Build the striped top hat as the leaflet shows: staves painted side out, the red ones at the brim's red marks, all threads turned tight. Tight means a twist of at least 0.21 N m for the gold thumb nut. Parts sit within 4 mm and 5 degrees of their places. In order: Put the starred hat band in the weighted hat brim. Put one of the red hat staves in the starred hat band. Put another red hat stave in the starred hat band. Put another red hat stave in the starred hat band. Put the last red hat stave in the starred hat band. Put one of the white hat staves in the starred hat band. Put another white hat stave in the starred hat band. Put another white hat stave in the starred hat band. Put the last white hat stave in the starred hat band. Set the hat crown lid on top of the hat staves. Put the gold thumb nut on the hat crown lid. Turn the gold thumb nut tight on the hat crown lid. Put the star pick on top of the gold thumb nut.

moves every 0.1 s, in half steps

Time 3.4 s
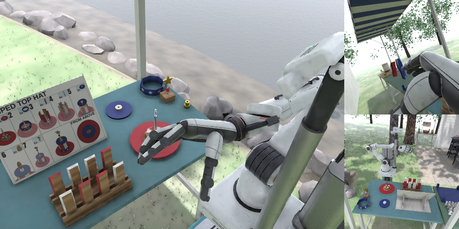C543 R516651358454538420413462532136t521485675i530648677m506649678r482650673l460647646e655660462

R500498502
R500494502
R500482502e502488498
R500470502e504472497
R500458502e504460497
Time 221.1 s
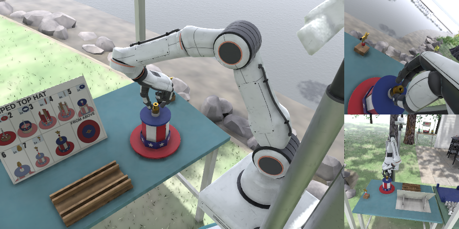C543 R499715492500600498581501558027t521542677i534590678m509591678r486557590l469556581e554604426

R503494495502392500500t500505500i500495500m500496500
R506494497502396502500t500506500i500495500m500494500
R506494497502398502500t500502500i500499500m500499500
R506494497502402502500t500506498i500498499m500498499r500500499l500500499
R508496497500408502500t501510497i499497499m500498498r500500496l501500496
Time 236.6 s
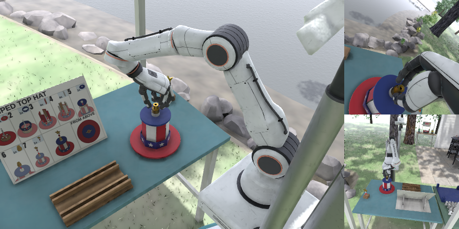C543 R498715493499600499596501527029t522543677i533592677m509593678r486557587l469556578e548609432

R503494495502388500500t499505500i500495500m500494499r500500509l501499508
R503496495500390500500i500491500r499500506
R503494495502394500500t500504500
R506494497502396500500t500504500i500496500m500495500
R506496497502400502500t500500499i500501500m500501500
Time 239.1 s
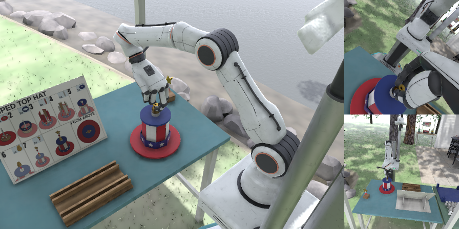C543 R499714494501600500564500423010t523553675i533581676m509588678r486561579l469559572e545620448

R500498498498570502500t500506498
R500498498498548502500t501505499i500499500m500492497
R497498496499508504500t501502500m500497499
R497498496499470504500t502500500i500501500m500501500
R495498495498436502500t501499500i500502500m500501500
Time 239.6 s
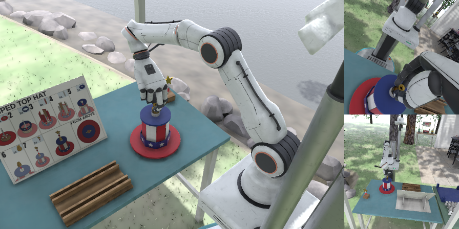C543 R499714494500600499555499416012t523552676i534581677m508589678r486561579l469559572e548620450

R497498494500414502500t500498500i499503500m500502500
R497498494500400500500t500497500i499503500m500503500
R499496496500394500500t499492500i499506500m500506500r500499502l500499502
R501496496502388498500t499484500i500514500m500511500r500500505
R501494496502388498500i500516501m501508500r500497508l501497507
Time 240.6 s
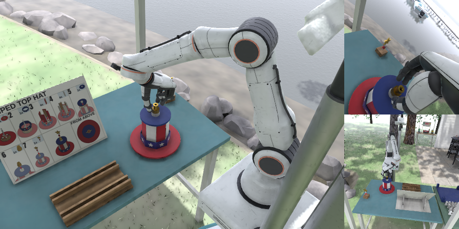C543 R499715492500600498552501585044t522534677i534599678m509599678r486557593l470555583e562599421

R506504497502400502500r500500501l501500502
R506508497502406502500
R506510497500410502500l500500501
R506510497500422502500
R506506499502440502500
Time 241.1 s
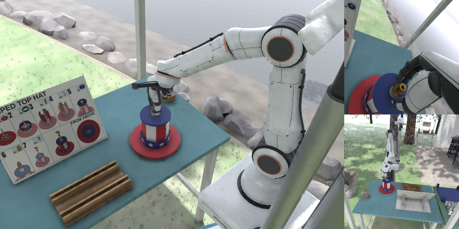C543 R499719492501600498474502597044t522534677i534599678m509599678r486557593l470555585e579593413

R504500499502462502500
hold
hold
hold
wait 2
R502498500
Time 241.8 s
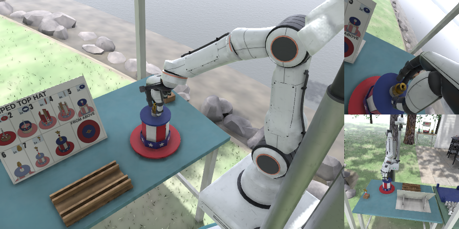C543 R499719492500600499464501593044t522534677i534599678m509599678r486557593l470555585e582592413

R502500500t500504500i500497500m500497500
Rt500506500i500495500m500495500
Rm500495500
Rt499505500i500495500m500495500
Rt499505500i500495500m500495500
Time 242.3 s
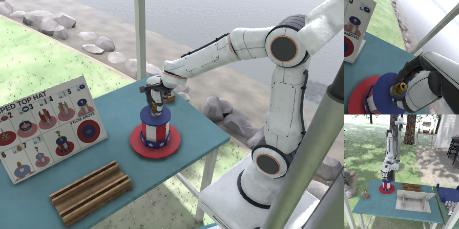C543 R500719492500600499464501593033t522540677i534594678m509594678r486557593l470555585e581592413

Rt500505500i500495500m500495500
Rt500505500i500495500m500495500
Rt500500499i500495500m500495500
Ri500499500m500499500
Rt501514496i499495498m499495497r500501499l501500499
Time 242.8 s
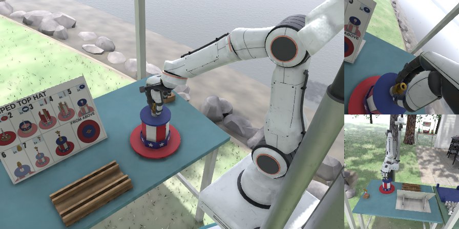C543 R499719492500600499464501593025t521542677i534588679m509588678r486557593l470555585e581592413

Rt502527492i498490496m499490495r500500496l501501496
Rt503535489i498485495m499486494
Rr500500496l501501496
Ri497485495r500500496l501501496
Rr500500496
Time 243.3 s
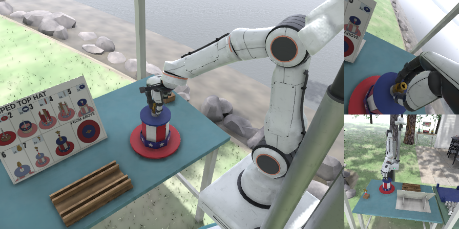C543 R500719492500600499464501593020t521546676i534588678m508587677r486557588l470557579e581592413

Rr500501496l500501497
Rr500501496l500501497
hold
Ri498484495r499501496l500501497
hold
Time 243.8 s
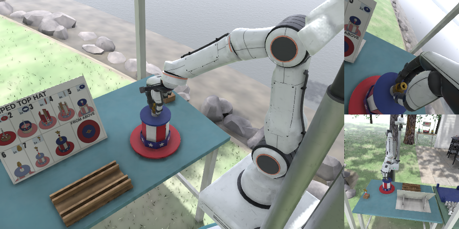C543 R500719492500600499464501593021t521546676i534588678m508587677r486558583l470558575e581592413

R502494502502504500500
R502494502502510500500r500502498l500501498
R500494502500516500500
R500496502500522500500
R500496502500530500500r499502499
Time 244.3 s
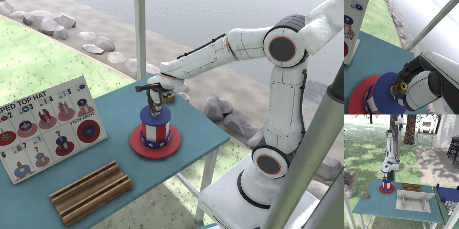C543 R500719492500600499475501597020t520546676i535587678m508587677r486560579l469560572e580592413

R502494502500536500500
R502496502502540500500
R502496502502540500500t508531489m499486494
R504496501500538498500
R504496501500540498500t511531489m500485493
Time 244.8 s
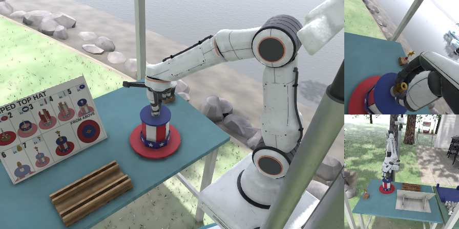C543 R499719492500600500509500600020t516546676i535586678m508588678r485561579l469560572e573594415

R504496501500540500500
R502494502500540500500
R502494502500530500500
R504496499500492500500t513531489i496486495
R504496499
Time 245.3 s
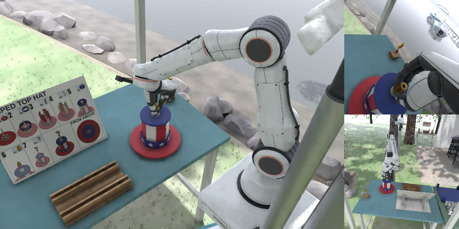C543 R499720492500600500529500596019t516546676i535586678m509588677r485561579l469560572e569596417

Rt514531489
hold
hold
R502494500500508500500t514531488i496484494
R502494500500516500500
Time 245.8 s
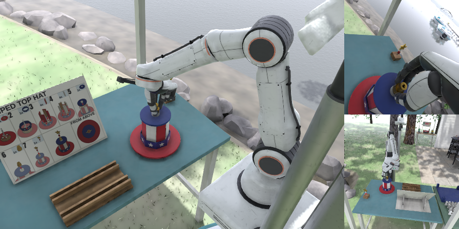C543 R499719492500600499530501595020t517546676i535587678m509588677r485561579l469560572e569595417

R502496500500500500500
hold
Rt515531489
hold
R502496500
Rt513530489
Rt506515496i498492497m499493497
Rt499500500i500501500m500500501
Rt500499500m500501500
Rt500499500i500502500m501501500
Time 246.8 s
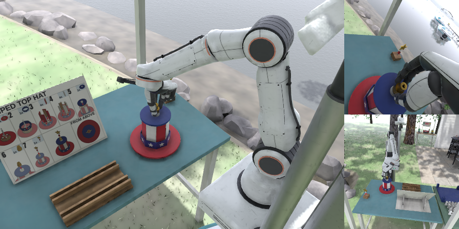C543 R499719492500600499528501596024t518544676i535589678m509590678r485561579l469560572e569595417

Rt501499500i500502500m500502499
Rt501497500i500503500m500503500
Rt502490500i499509500m500510500r500499502l500499502
Rt502489500i499509500m500510500r500497509l501497508
Rt502493500i499506500m500506500r500498507l501498506
Rl501498508
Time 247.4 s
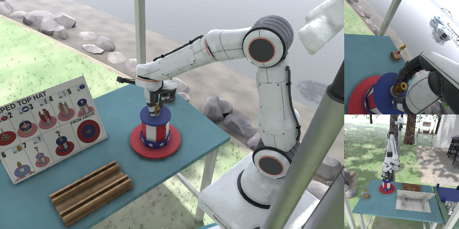C543 R499719492500600499528501596045t520533676i534599678m509600678r486558586l469557578e569595417

Rr500497505l501499506
Rl501498504
Rr500498504l501500502
Rr500500503l501500501
Rr500501502
Rr500501502l500500501
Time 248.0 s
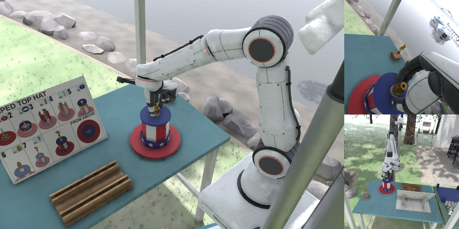C543 R499719492500600499528501596045t521533676i534599678m509600678r486556593l470556584e569595417

hold
R502482500r500501501
R502458500
R502440502t501502500i500499500m499499500
R503438504500496498500t501507499i499497499m499497499r500501498l501500498
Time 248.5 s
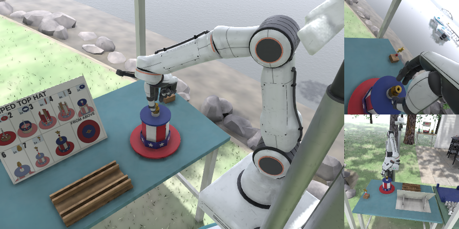C543 R499710492500600500528500596043t521534676i534599678m509599678r486557594l469556585e572594415

R506444525499488494500t500502500i500499500m500499500r500501500l501500500
R510454557498478488500t500506499i499497499m500497499r500500498l501500498
R514472583498472484500t500497501i500501501m500501501r500500501l500500501
R516486601499470482500
R517498607502470484500m500501501
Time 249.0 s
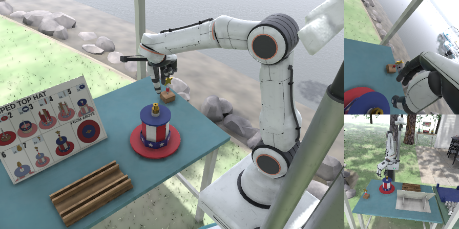C543 R503702512514599499505500600041t522536677i533598678m509598678r486557593l470556584e572595419

R517508607504472485500
R517514605504472485500
R519516606506472485500
R519520606508472487500
R519524604508470489500
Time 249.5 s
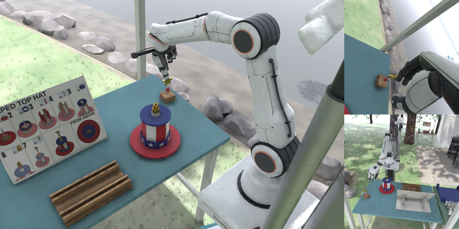C543 R508707542527596507478500597042t522535677i533598678m509598678r486557594l470556585e566601434

R518528600508470487500
R518534596510468486500
R514542587510466486500
R512550571508466487500
R509548545507474491500
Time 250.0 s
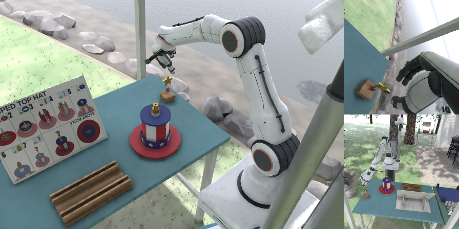C543 R512719566537591521450501586042t522535677i533598678m509598678r486557594l470556585e562610449

R505544521503486495500
R501530504
hold
hold
hold
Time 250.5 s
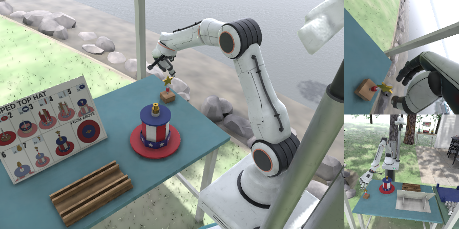C543 R512724567537590523446500584042t522535677i533598678m509598678r486557594l470556585e561613452

R500498498t500502500i500498500m500499500
R493506497502496500500t500506500i500494500m500495500
R489516495502494498500
R492526497t500504499i500498499m500498499
R498532500t500509498i500496499m500496499r500500497l501500498
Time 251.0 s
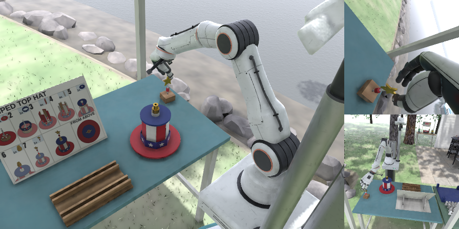C543 R510729567537589525444500583031t522541676i533593678m509594678r486557593l470556584e560615453

R502538500t499500500i500499500m500499500r500499500l501500500
R502536498r500500501
R502526498t500496501
R500516498i500501500l500500501
hold
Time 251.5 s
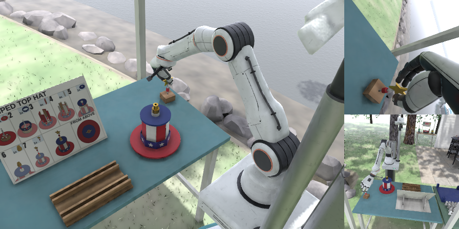C543 R510738567537590525444500583030t521541677i533592678m509592678r486557594l470556585e558618456

R502498500
hold
Rt500505500i500495500m500495500
hold
Rt500505500i500495500m500495500
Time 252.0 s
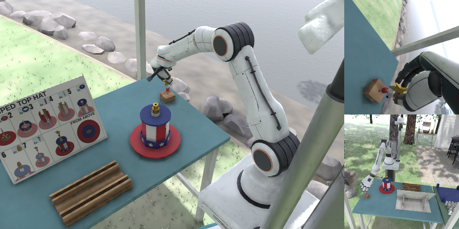C543 R510738567537590525444500583022t522545677i533588678m509588678r486557594l470556585e558618456

Rt500504500i500495500m500495500
Rt500504500i500495500m500495500
Rt500504500i500495500m500495500
Rt500504500i500495500m500495500
Rt500504500i500495500m500495500
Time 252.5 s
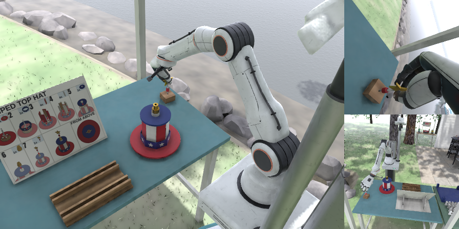C543 R510738567537590525444500583009t522551677i534581678m509581678r486557594l470556585e558618456

Rt499505500i500494500m500495500
Rt499505500i500494500m500495500
Rt500501500i500497500m500498500
Rt501507497i499497498m500497498r500500498l500500498
Rt502515494i498495497m500494496r500500496l500500496
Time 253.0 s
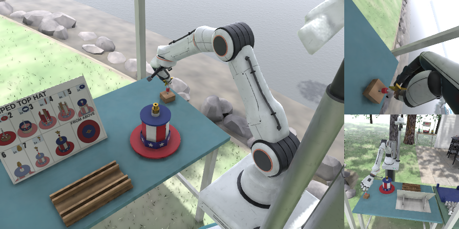C543 R510738567537590525444500583002t521553677i534577678m509577678r486557593l470556584e558618456

Rt502520492i498492496m499492495r500500496l501500496
Rt502518494r500500496l501501496
Rr500500496l501501496
Ri498491497r500500496
Rr500501496l500501497
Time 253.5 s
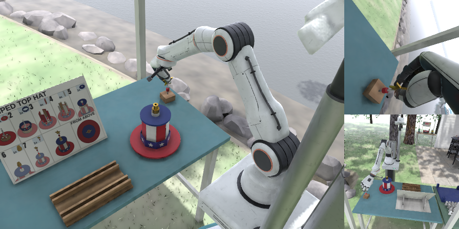C543 R510738567537590525444500583001t522555676i534577678m508577677r486557586l470557578e558618456

Rr500501496l500501497
R500484498
R502466498r499501496l500501497
R501450496
R501446494500502502500
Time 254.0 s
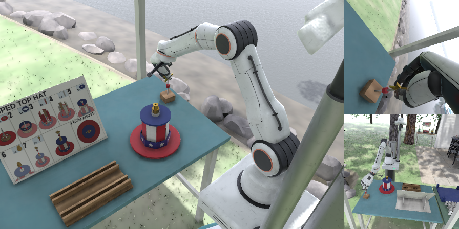C543 R510730567537590525444500583001t522555676i533577678m508577677r486559581l469559574e559616454

R497438482500506502500r500502498l500501498
R495430462502508500500
R490422441502510500500
R488420427500510500500
R487422421500510498500
